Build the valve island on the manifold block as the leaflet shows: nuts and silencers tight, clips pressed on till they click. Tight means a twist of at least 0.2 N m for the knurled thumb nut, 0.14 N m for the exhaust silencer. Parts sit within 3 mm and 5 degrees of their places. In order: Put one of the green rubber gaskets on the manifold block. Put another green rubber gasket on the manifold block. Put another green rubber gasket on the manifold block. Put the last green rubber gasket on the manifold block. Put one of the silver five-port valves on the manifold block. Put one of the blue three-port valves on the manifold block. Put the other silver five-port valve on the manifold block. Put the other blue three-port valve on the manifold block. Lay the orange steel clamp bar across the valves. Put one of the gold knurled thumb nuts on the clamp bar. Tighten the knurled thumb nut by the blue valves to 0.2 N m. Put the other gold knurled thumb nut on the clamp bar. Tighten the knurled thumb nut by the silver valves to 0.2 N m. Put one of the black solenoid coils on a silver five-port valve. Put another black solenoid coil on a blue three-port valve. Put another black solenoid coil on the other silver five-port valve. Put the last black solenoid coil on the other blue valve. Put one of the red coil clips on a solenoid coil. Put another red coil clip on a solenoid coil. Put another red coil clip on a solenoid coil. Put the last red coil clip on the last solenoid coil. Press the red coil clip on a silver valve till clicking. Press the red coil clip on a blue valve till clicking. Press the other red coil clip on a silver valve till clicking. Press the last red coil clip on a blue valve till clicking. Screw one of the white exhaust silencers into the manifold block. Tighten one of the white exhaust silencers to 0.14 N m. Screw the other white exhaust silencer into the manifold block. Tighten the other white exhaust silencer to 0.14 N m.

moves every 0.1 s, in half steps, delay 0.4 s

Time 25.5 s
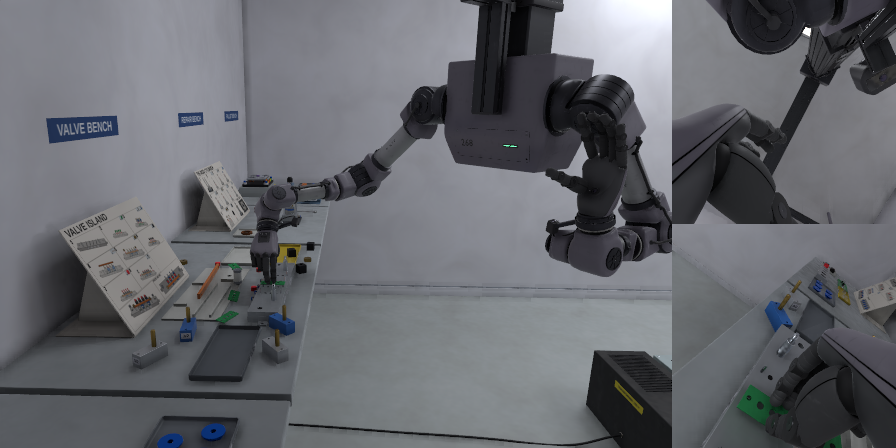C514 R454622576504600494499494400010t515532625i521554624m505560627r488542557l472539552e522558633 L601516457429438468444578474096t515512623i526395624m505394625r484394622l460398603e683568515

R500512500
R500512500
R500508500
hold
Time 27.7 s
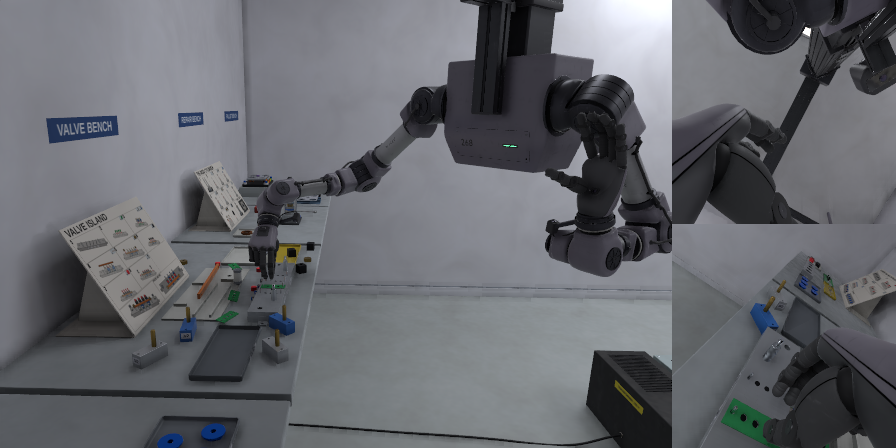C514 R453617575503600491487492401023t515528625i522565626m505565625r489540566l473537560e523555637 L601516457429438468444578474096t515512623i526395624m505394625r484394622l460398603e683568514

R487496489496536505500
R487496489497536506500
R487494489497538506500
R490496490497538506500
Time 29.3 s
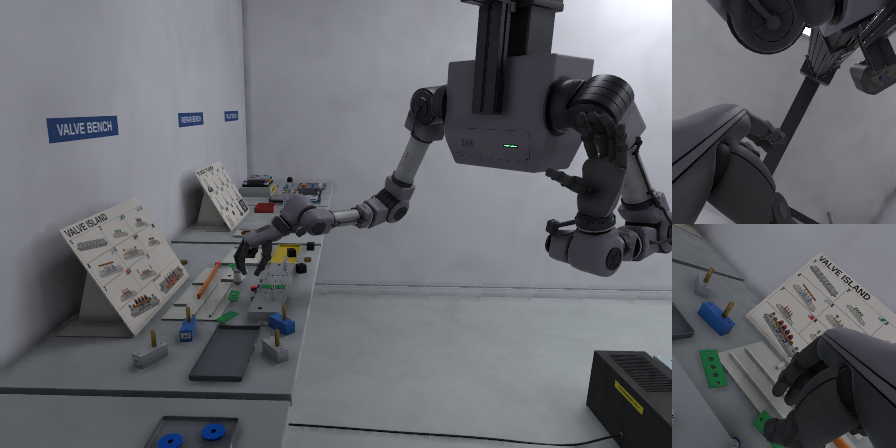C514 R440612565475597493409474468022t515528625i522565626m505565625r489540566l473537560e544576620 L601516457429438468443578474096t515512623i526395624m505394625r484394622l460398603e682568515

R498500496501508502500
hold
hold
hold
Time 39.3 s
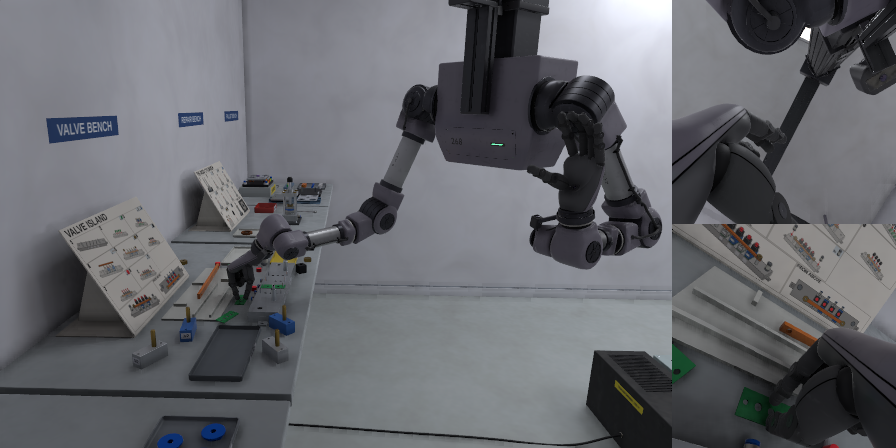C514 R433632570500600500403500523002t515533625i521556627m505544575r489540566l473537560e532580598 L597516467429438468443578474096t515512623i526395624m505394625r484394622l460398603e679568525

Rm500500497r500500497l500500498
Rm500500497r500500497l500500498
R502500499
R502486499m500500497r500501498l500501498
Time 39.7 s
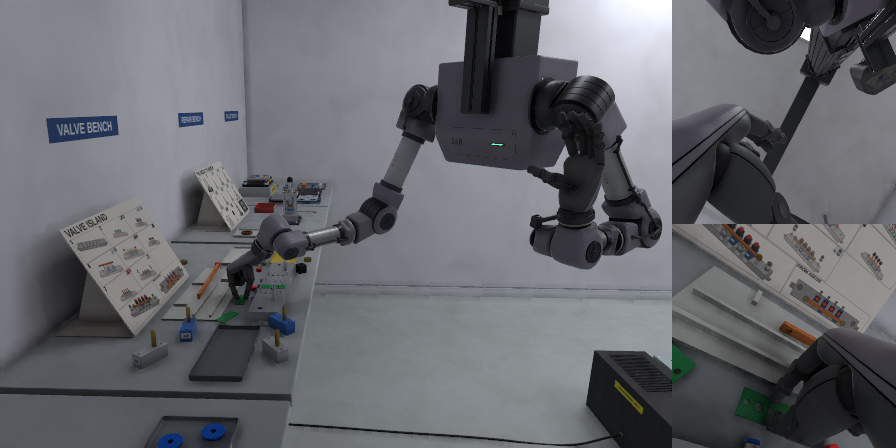C514 R433633570500600500403500523002t515534625i521557627m505544570r489540562l473537556e532580598 L597516467429438468443578474096t515512623i526395624m505394625r484394622l460398603e679568525

R502462499
R498434501
R500420500500496500500m500501499r500501499l500501499
R506432499500484500500
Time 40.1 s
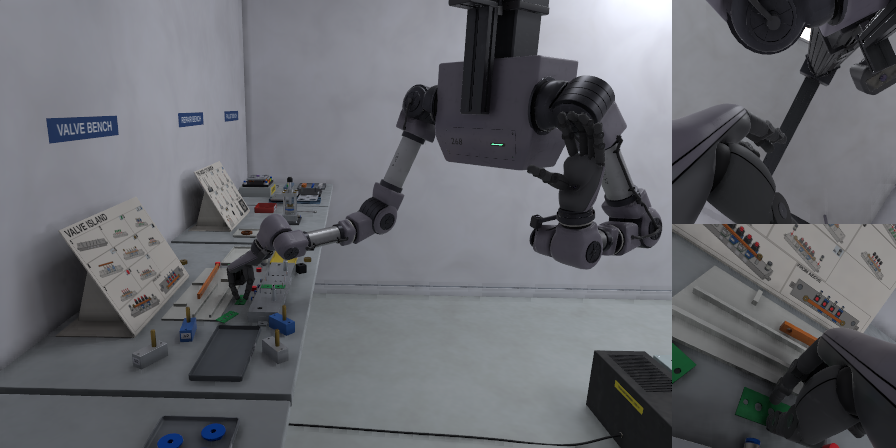C514 R433632570500600500403500523002t514534625i521557627m505544567r489540559l473537554e532580598 L597516467429438468443578474096t515512623i526395624m505394625r484394622l460398603e679568525

R512456498500472500500
R516482496499466498500
R516494496499464498500
R518500495500464500500
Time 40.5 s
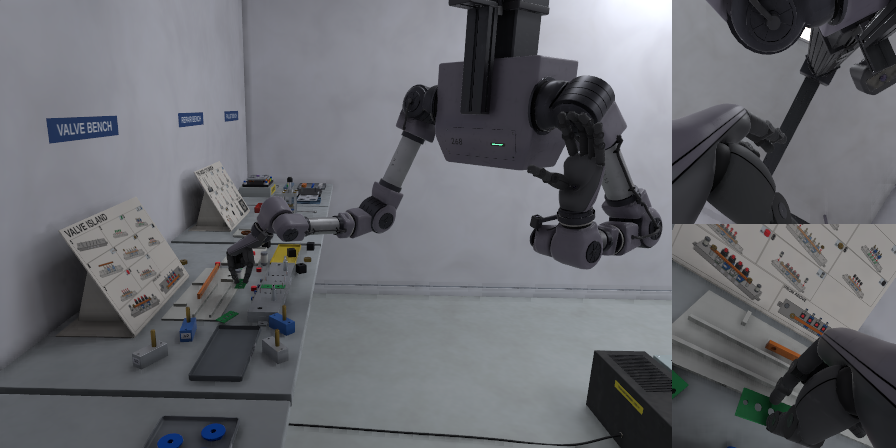C514 R433618570499600499402500520002t514534625i521557627m505544564r488541558l473539552e531579600 L597516467429438468443578474096t515512623i526395624m505394625r484394622l460398603e679568525

R518500495500464500500
R518502495500462500500
R516500496498464501500
R516500496497464499500
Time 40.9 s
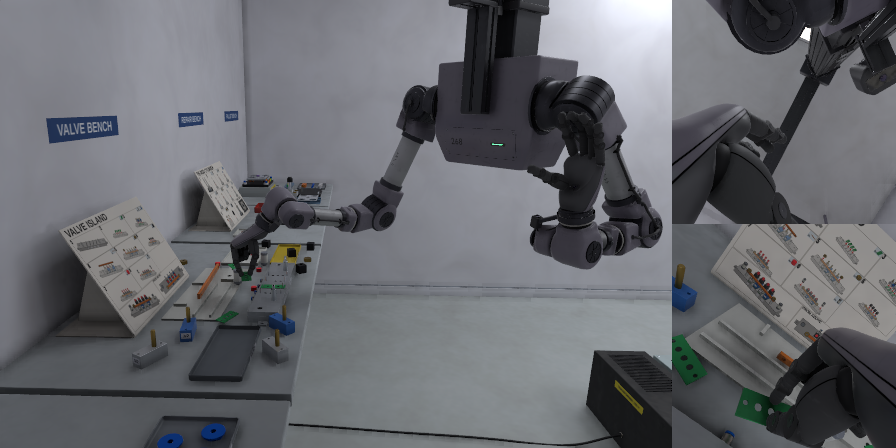C514 R437614569500600500400500495002t514534625i521557627m505545564r488542557l472539552e532579607 L597516467429438468444578474096t515512623i526395624m505394625r484394622l460398603e679568525

R516500496499464498500
R516498496500462500500
R516500496500462500500
R518500495499464498500
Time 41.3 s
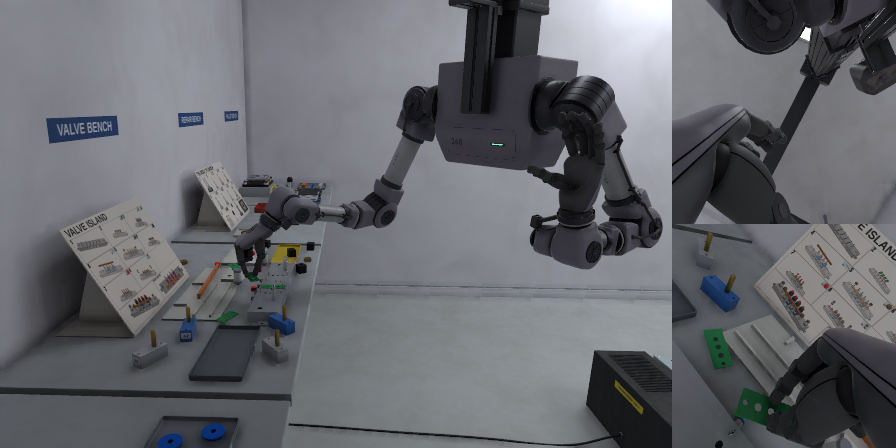C514 R441614568500600500406499467002t514534625i521557627m505545564r488542557l472539552e534579615 L597516467429438468444578474096t515512623i526395624m505394625r484394622l460398603e679568525

R516500496497466499500
R516500496498464501500
R518500495500462500500
R518500495499464498500
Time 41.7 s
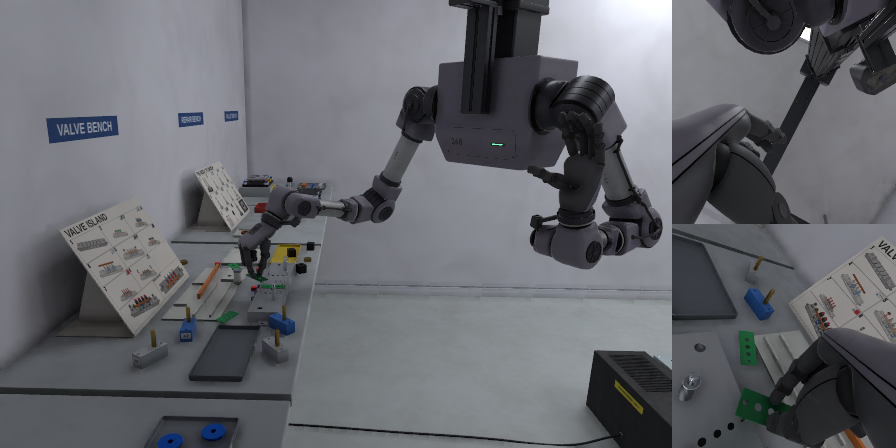C514 R444614567500600500419500442002t514534625i521557627m505545564r488542557l472539552e533576622 L597516468429438468444578474096t515512623i526395624m505394625r484394622l460398603e679568525

R516500496499464498500
R516500496500464500500
R515500494500462500500
R516500496499464498500
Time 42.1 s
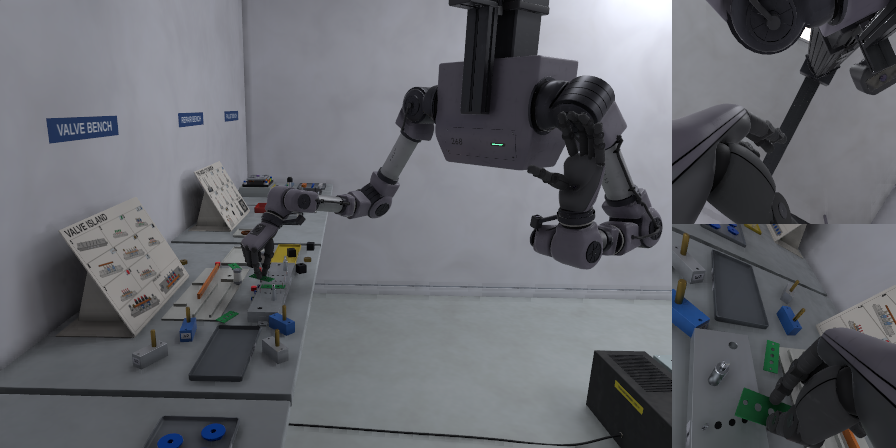C514 R448614565500600500438500421002t514534625i521557627m505545564r488542557l472539552e531574627 L597516467429438468444578474096t515512623i526395624m505394625r484394622l460398603e679568525

R514504497499466498500
R510518497500474500500
R507526496500486500500
R505518497
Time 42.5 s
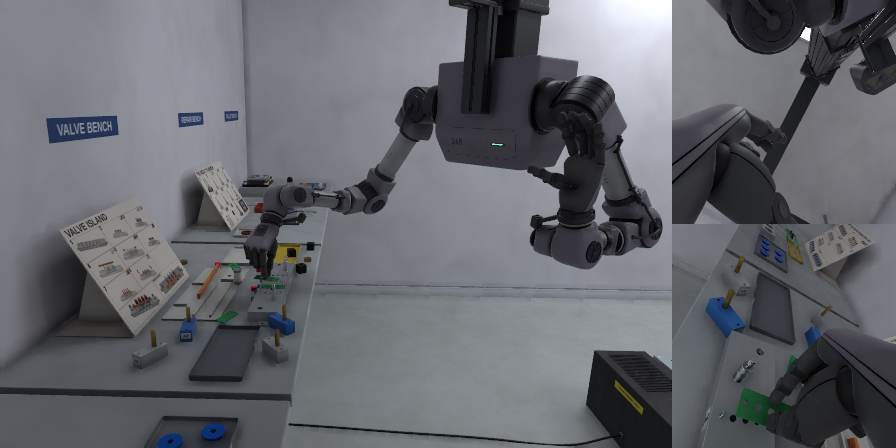C514 R452614564500600500462500407002t514534625i521557627m505545564r488542557l472539552e528571630 L597516467429438468444578474096t515512623i526395624m505394625r484394622l460398603e679568525

hold
hold
hold
R499506503498500496500
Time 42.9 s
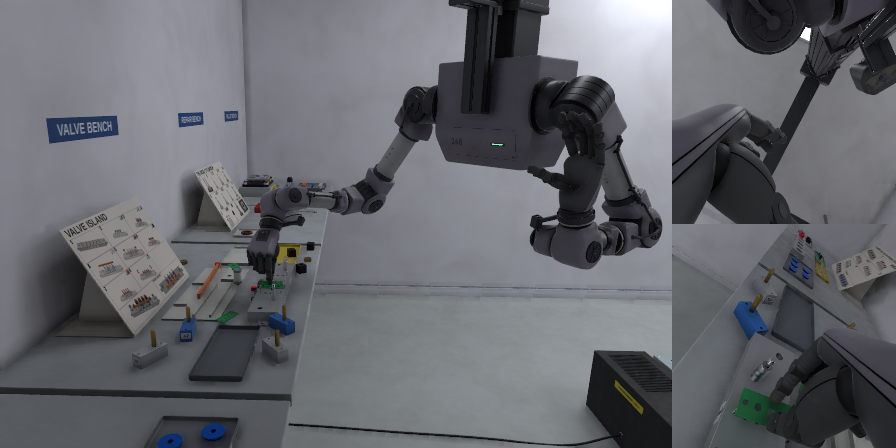C514 R454618564500600500478500402002t514534625i521557627m505545564r488542557l472539552e526571629 L597516467429438468444578474096t515512623i526395624m505394625r484394622l460398603e679568525

R497512504496502493500
R496514502
R498512501
hold
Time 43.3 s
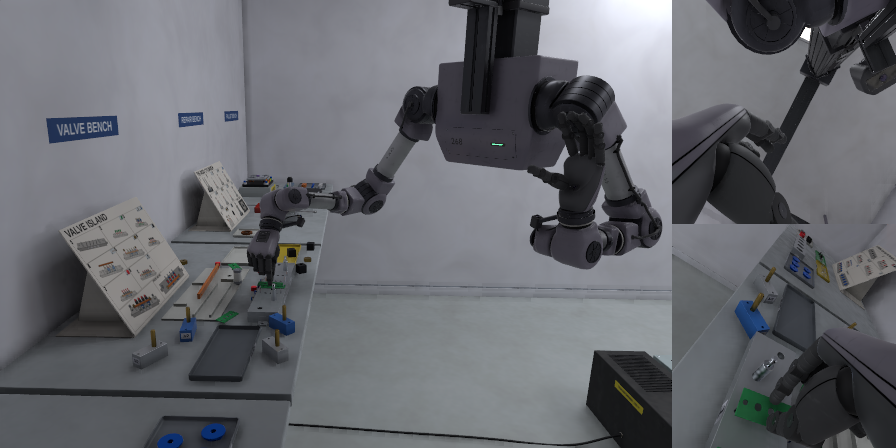C514 R454618564500600499478499402002t514534625i521557627m505545564r488542557l472539552e526571629 L597516467429438468444578474096t515512623i526395624m505394625r484394622l460398603e679568525

R500502500
hold
hold
R499502498497500499500
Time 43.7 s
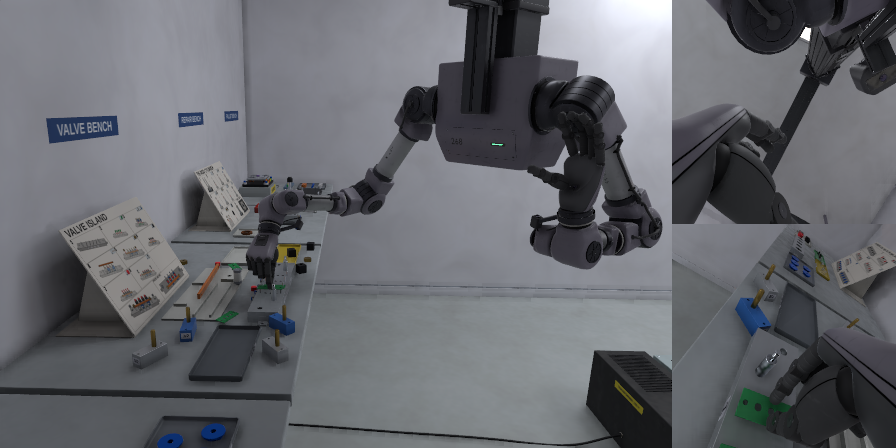C514 R454621564503600498477499403002t514534625i521557627m505545564r488542557l472539552e526571628 L597516467429438468444578474096t515512623i526395624m505394625r484394622l460398603e679568525

R499504498
R499504498
R500506500
hold
hold
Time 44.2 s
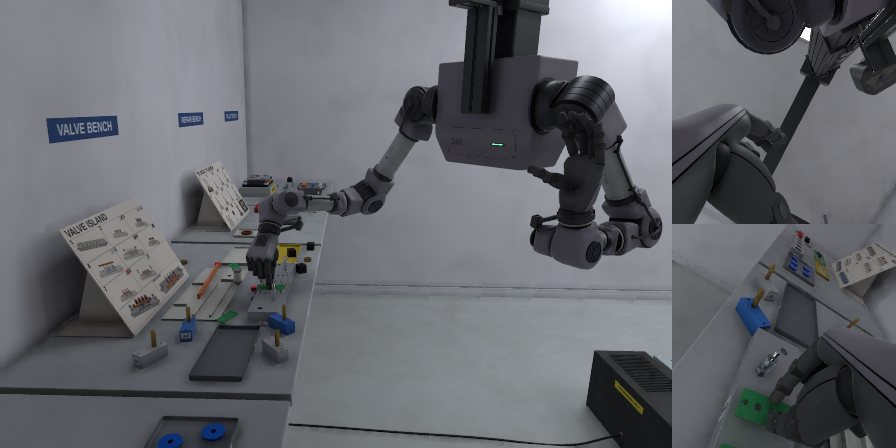C514 R453622564503600497477498403002t514534625i521557627m505545564r488542557l472539552e526571628 L597516467429438468444578474096t515512623i526395624m505394625r484394622l460398603e679568525

hold
R500506500
R500514500
R499512498
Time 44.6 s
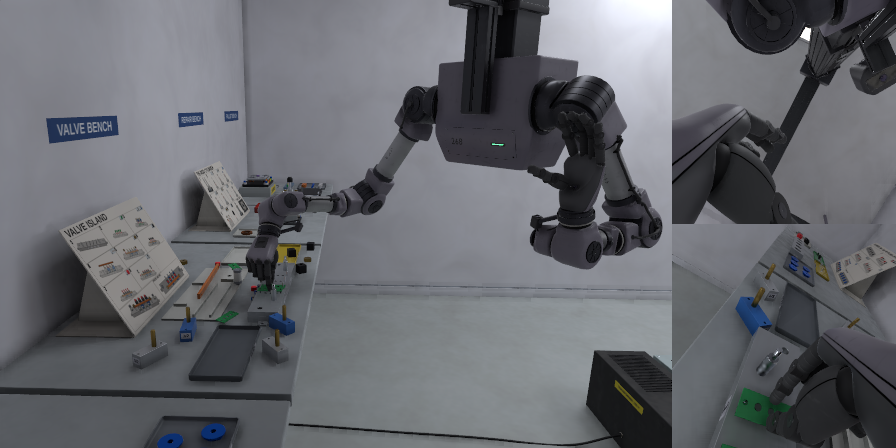C514 R453623564504600497477498403002t514534625i521557627m505545564r488542557l472539552e526571628 L597516467429438468444578474096t515512623i526395624m505394625r484394622l460398603e679568525

R499508498
hold
hold
hold
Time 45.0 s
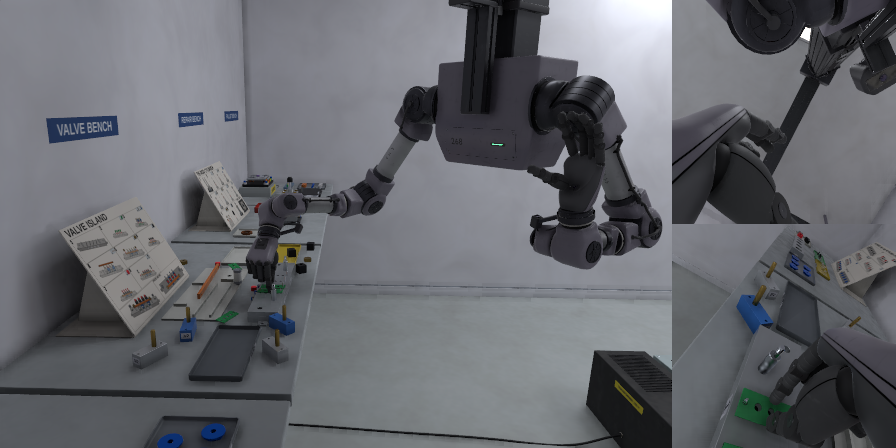C514 R453624564504600497477498403002t514534625i521557627m505545564r488542557l472539552e526572627 L597516467429438468444578474096t515512623i526395624m505394625r484394622l460398603e679568525

Rt501507498i500495497m500499502r500500502l500500502
Rt501500499i500502499m500499507r500499505l500499505
Rt501496499i501507499m500498508r500500507l500498507
Rt501495500i501507500m500500507r500499506
Rt500494500m500500504r500499504
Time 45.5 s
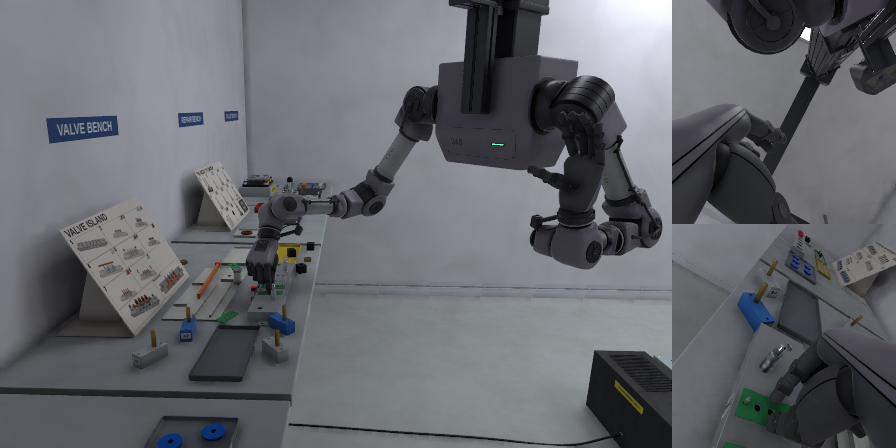C514 R453625564504600497477498403002t514534625i521557627m505545564r488542557l472539552e526572626 L597516468429438468444578474096t515512623i526395624m505394625r484394622l460398603e679568525

hold
Rt500496500
R501496502
R500474500t500501500
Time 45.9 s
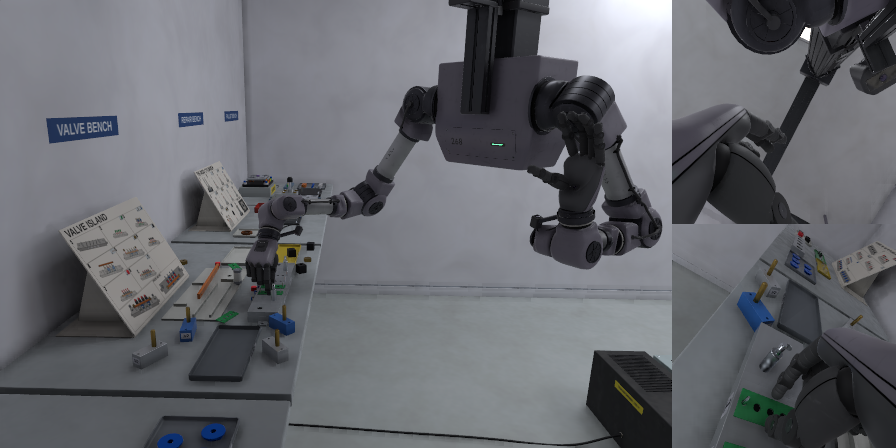C514 R453625564504600497477498403008t515531624i522563626m505543573r489541565l473537559e526572626 L597516467429438468444578474096t515512623i526395624m505394625r484394622l460398603e679568525

R497452499500504500500
R492458493498516501500
R489480488498530501500
R489494483497536499500
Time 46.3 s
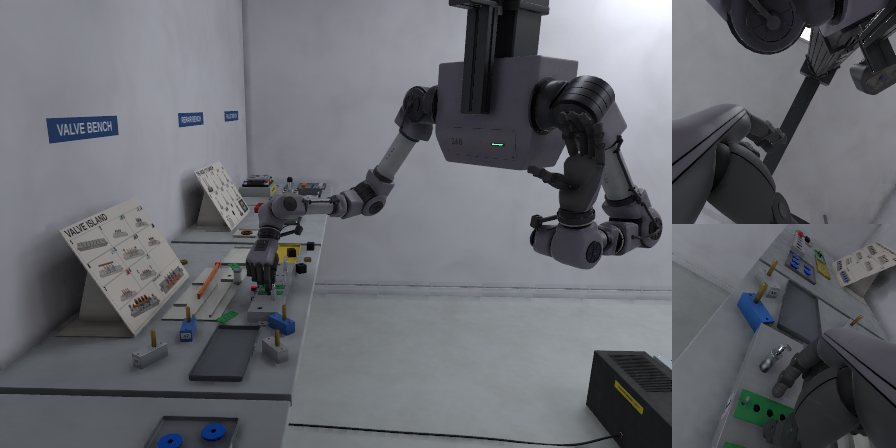C514 R453624564504600497477498403012t515527624i522564626m505543574r489540566l473537559e526572627 L597516467429438468444578474096t515512623i526395624m505394625r484394622l460398603e679568525

R489496483496536500500
R487496484498536501500
R489496483498536501500
R488494482496536502500
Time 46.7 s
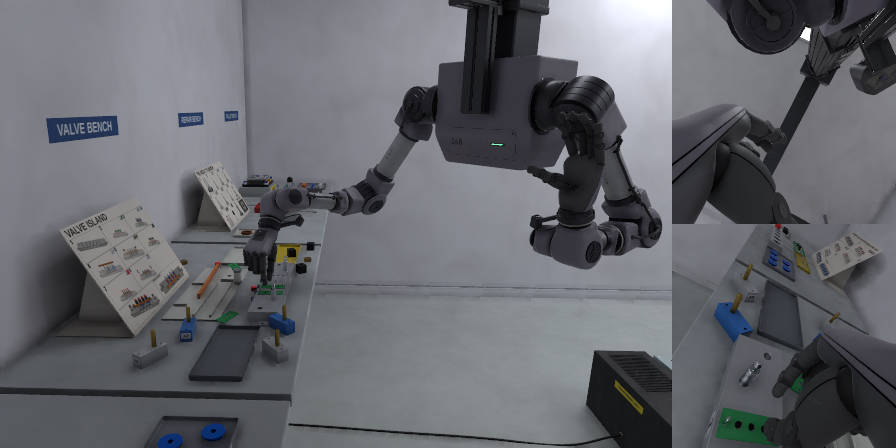C514 R452617562503600495462497408010t515529624i522564626m505543574r489540566l473537559e527571629 L597516468429438468444578474096t515512623i526395624m505394625r484394622l460398603e679568525

R487496484499536503500
R487496484499536503500
R489496483499536503500
R489496483499536503500
